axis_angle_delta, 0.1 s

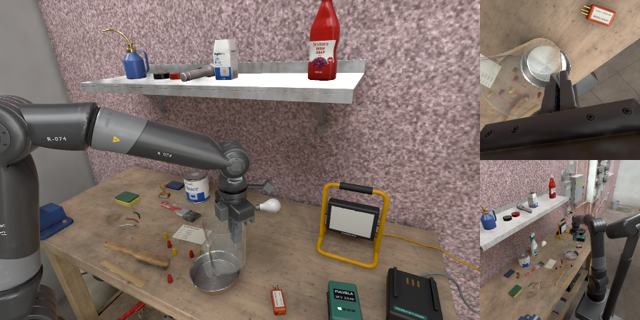R 410 -326 183, 2 4 -100, -49 -87 -4, 4. Camera -45 -604 635, 80 44 -41, 46 -89 -5

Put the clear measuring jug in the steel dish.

position: -2.8 2.3 0.1; rotation: 0.94 0.32 -0.09 0.3; gripper: 0.0
